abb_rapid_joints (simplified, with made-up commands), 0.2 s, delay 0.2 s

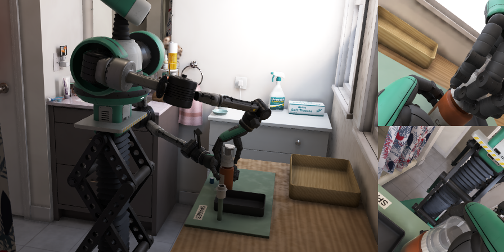R joints 81 7 -99 51 111 -105 -141, 442 -44 983, 0 0 -100, -99 -12 0, 40, tips 15 20 124, 22 76 125, 4 75 125, -12 68 122, -28 70 109. L joints -8 12 -32 98 -30 -11 115, 441 -39 914, 40 -86 -33, -91 -42 0, 45, tips 15 -15 125, 24 -74 125, 6 -75 125, -10 -43 56, -22 -42 51. Torso joints 391. Base. Camera 657 -1541 1529, -23 94 -27, 97 25 4
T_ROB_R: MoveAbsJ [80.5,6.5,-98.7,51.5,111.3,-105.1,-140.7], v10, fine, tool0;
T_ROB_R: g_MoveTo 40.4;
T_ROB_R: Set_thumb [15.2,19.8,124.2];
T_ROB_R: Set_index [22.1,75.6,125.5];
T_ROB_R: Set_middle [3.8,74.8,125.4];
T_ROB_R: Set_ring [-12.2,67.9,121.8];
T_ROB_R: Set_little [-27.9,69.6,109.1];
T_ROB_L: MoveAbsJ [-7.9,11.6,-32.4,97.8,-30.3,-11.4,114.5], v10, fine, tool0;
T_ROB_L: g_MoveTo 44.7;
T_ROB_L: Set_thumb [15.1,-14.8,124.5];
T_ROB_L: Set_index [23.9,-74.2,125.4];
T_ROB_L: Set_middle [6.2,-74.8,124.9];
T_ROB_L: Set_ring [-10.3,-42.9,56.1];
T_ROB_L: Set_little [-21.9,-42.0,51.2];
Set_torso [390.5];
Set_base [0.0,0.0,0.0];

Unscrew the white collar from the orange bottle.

T_ROB_R: MoveAbsJ [80.5,6.6,-98.5,51.1,111.5,-105.0,-140.0], v10, fine, tool0;
T_ROB_R: g_MoveTo 44.1;
T_ROB_R: Set_thumb [15.0,17.7,124.4];
T_ROB_R: Set_index [22.1,78.3,125.8];
T_ROB_R: Set_middle [3.5,77.4,125.9];
T_ROB_R: Set_ring [-12.2,69.9,121.8];
T_ROB_R: Set_little [-27.9,71.6,109.0];
T_ROB_L: MoveAbsJ [-7.7,11.6,-32.4,97.5,-30.2,-11.3,114.6], v10, fine, tool0;
T_ROB_L: g_MoveTo 29.3;
T_ROB_L: Set_thumb [17.8,-59.1,110.2];
T_ROB_L: Set_index [21.5,-52.5,119.5];
T_ROB_L: Set_middle [5.4,-54.0,117.9];
T_ROB_L: Set_ring [-10.7,-42.5,55.6];
T_ROB_L: Set_little [-21.2,-41.3,52.0];
Set_base [0.1,0.0,0.0];
